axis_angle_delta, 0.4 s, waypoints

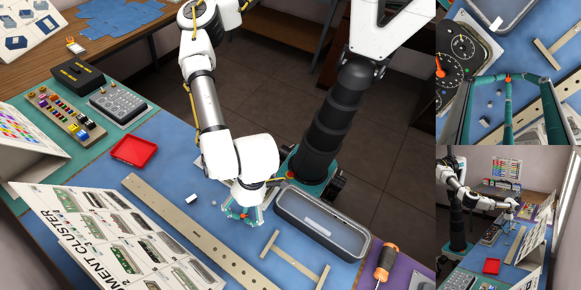R 552 -51 11, 0 0 -100, 96 27 0, 13, tips 0 -13 199, 10 6 199, -12 7 199. Base. Camera 811 62 684, -49 -38 -79, -62 78 0

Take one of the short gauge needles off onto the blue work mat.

position: 0.0 0.0 0.8; gripper: 1.8; thumb: 0.0 -0.2 0.0; index: 0.2 0.1 0.0; middle: -0.2 0.1 0.0
base: 0.0 0.0 0.0
